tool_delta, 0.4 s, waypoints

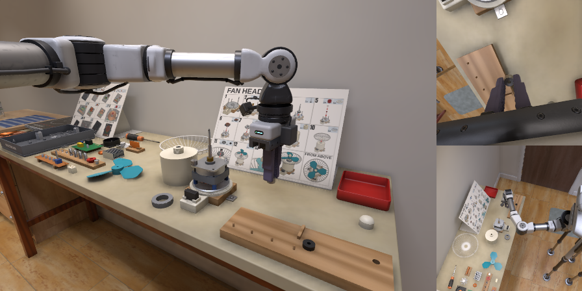R 111 226 472, 0 100 1, 66 -1 75, 16. Base. Camera 1140, -1 32 95, 100 3 0

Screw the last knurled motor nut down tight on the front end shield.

R594532477500500449484 B500500500
